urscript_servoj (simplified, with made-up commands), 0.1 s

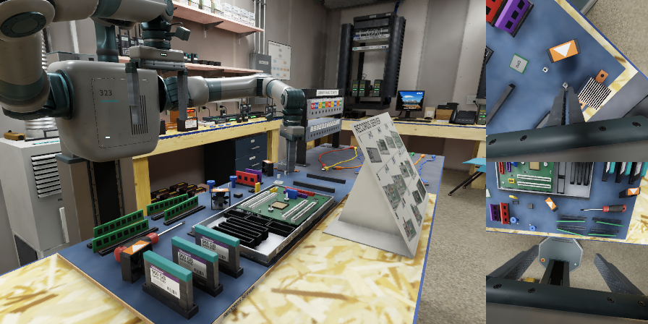R joints 109 19 -72 127 -61 97 -67, 361 -29 255, 0 0 -100, 0 -100 0, 128. L joints 115 77 -122 120 91 -81 92, 466 459 34, 0 0 -100, -78 63 0, 7. Torso joints 635. Camera 993 -475 325, -61 75 -24, 78 63 0
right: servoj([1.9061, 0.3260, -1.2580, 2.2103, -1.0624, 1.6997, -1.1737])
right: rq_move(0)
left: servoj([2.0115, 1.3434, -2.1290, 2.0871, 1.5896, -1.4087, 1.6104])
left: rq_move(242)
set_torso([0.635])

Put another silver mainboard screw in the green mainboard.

left: servoj([2.0136, 1.3422, -2.1268, 2.0850, 1.5931, -1.4114, 1.6093])
left: rq_move(255)
